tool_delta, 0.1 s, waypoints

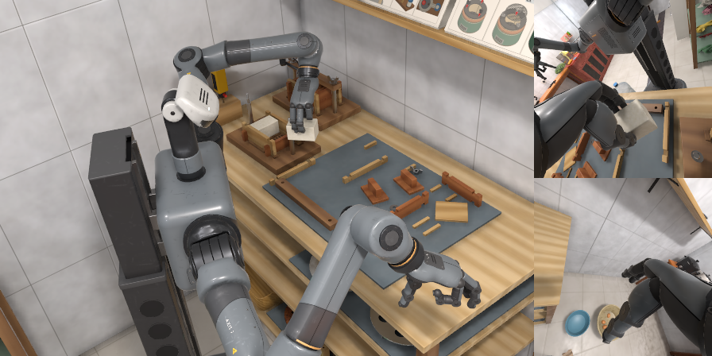R 212 878 751, 1 100 -1, 100 -1 -2, 96, tips 17 -13 122, 29 106 123, 6 107 125, -13 40 67. L -9 959 1540, 1 100 -1, 29 0 96, 48, tips 16 -13 124, 26 -77 125, 6 -77 125, -14 -42 56. Base. Camera 1163, -7 60 80, 99 12 0

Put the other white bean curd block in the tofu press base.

R499500500t500500500r500500500 L558575458501501450487t502490499i500504499m500505499r500500500 B500500500
